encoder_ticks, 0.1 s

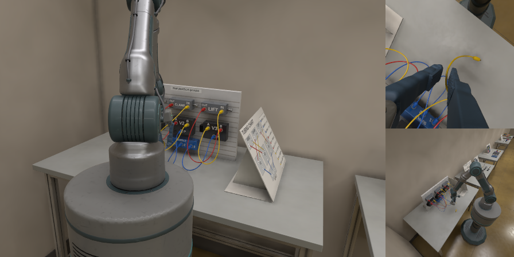R joints -29 30 125 -20 31 23, 415 166 142, 2 -19 -98, -41 89 -18, 17. Torso joints 254. Base. Camera -542 -455 593, 85 43 -31, 46 -89 3
1713,2393,3468,1815,2396,2315,17,254,0,0,2048

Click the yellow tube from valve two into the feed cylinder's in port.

1712,2393,3467,1815,2396,2315,22,254,0,0,2048
